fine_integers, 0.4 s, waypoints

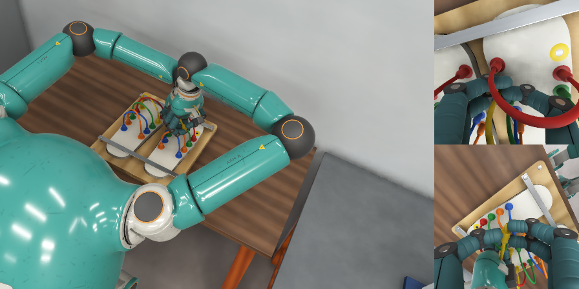R 416 -129 928, 1 1 -100, -84 55 -1, 5, tips 0 -13 129, 12 9 131, -12 9 130. L 496 -57 820, 4 10 -99, -28 -95 -11, 0, tips 0 3 125, 12 -1 129, -12 0 129. Base. Camera -255 -421 1752, 62 17 -76, 43 -89 15
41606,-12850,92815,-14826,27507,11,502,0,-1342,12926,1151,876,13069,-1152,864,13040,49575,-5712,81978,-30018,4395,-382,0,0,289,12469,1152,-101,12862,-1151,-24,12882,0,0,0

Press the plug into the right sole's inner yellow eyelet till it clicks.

41762,-12848,92784,-14833,27513,20,0,0,-812,12552,1152,443,12785,-1152,276,12720,49595,-5354,82781,-30660,4488,-117,2129,0,2309,13046,1151,-2130,13096,-1152,-1662,13007,28,-21,-1
